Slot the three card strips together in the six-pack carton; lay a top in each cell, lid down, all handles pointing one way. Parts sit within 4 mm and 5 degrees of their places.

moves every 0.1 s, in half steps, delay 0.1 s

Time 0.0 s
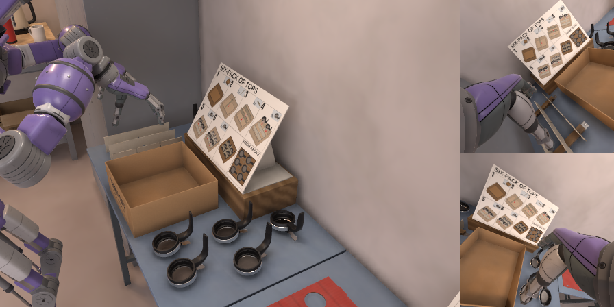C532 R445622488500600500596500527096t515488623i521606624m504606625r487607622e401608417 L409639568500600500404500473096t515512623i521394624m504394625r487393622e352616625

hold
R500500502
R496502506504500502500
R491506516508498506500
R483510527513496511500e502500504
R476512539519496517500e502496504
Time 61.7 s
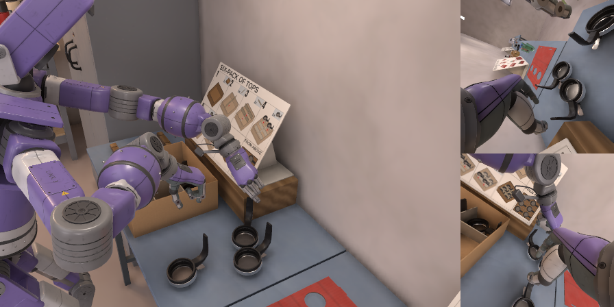C532 R481665455500600500588500547023t515521624i515574626m506543574r490540566e449611368 L525676478545588515468500595025t515482624i515427625m506457574r490460566e429624519

R520502505498488500500 L491488514500496500500
R545504510496474498500 L476476533500490500500
R571506517496458496500 L455478560500484500500
R591508522494444494500 L436486583500478500500
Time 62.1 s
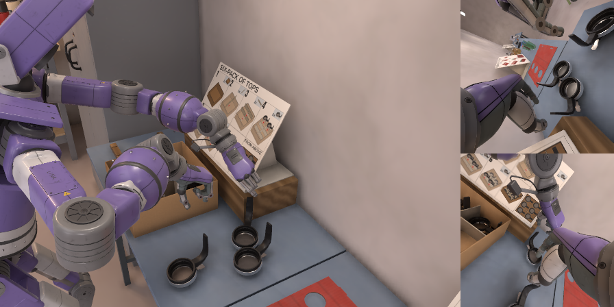C532 R488665456501600498581500559023t515521624i515574626m506543574r490540566e450611368 L521673484545588518463500593023t515480624i515427625m506457574r490460566e428623527

R585506518496446494500 L424494596500476502500
R567504513498454494500 L419498604498474502500
R552504508498462494500 L417500604498472502500e429492607
R550506508496464494500 L417502606500470502500e422494596
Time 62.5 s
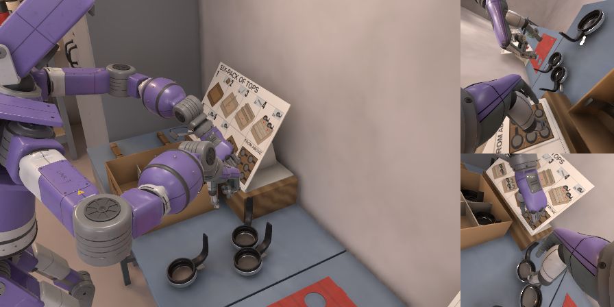C532 R505667460505600497553500584023t515521624i515574626m506543574r490540566e456614374 L505671505541588525446501584023t515480624i515427625m506457574r490460566e417621556

R550506506498462494500 L417500608500470502500e416498586
R546506504498462494500 L417502610500470502500e410502576
R542504502498464494500 L417502610500470502500e405502569
R542504502498462494500 L417500610500470502500e403498559
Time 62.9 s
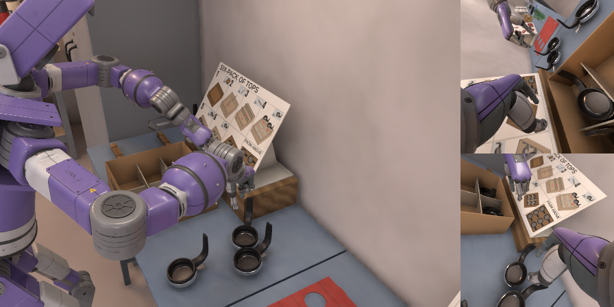C532 R515668461510599497529500596023t515521624i515574626m506543574r490540566e460616379 L487671528534588534429501571023t515480624i515427625m506457574r490460566e399620575

R548508498498452492500 L417500612502470502500e398496551
R556508493500440490500 L421500610502472500500e398494543
R553512487502430490500 L421504608500472502500e398492535
R545510482501426488500 L419502608500470502500e395488527
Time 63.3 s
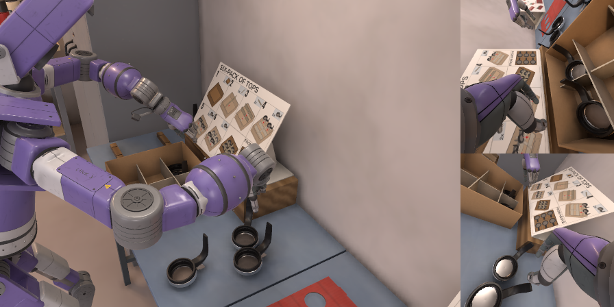C532 R526669460515599502490500599023t515521624i515574626m506543574r490540566e466620388 L468672552526588540416501554023t515480624i515427625m506457574r490460566e377620586

R535512476503428488500 L419498610500470500500e395484517
R527522473504434490500 L419502608500472500500e400484509
R521530477504448492500 L425500614500470502500
R513538485500466496500 L437502617500468502500
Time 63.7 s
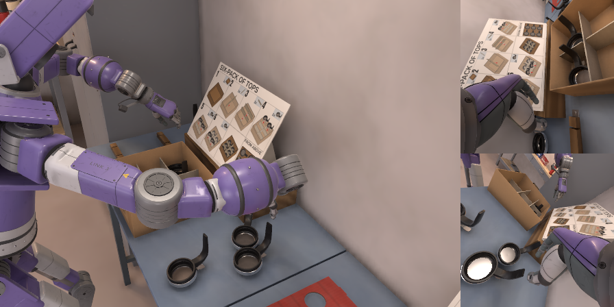C532 R533673456519597515442499582023t515521624i515574626m506543574r490540566e473622404 L450672576517588545406501534023t515480624i515427625m506457574r490460566e354617590

R508530490498482498500 L456500626500464500500
R504514496 L476500631502462500500
L504500632502460502500
L534500627500460502500
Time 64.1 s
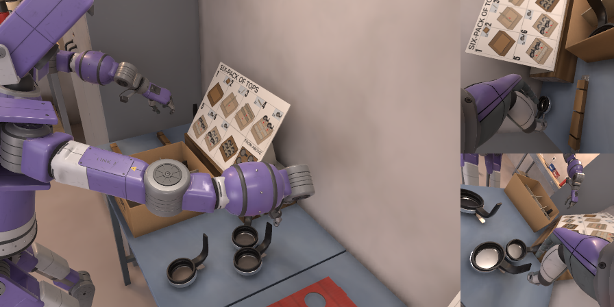C532 R534677455518597517433500574023t515521624i515574626m506543574r490540566e476623414 L442671605504588548400500507023t515480624i515427625m506457574r490460566e343615590

L562500619500460500500e592506504
L581500610502462500500e618506496
L589502598502466500500e627510484
L580508578502472500500
